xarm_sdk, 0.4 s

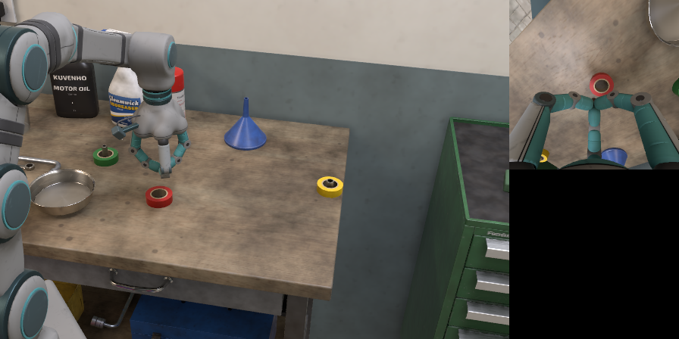R 453 315 989, 0 -1 -100, 34 94 -1, 4, tips 0 -12 161, 10 5 161, -10 6 161. Camera -52 -740 1771, 48 68 -56, 82 -57 3
arm.set_servo_cartesian([452.8, 314.8, 988.6, -179.4, 0.4, 160.0])
arm.set_gripper_position(20)
arm.move_thumb(0.0, -12.5, 160.7)
arm.move_index(10.5, 5.1, 161.3)
arm.move_middle(-10.0, 6.4, 161.1)

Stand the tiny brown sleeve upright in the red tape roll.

arm.set_servo_cartesian([446.8, 332.5, 974.3, -179.9, 0.1, 160.0])
arm.set_gripper_position(0)
arm.move_thumb(0.0, -0.4, 150.7)
arm.move_index(-6.5, -2.9, 145.3)
arm.move_middle(5.0, -4.6, 146.1)
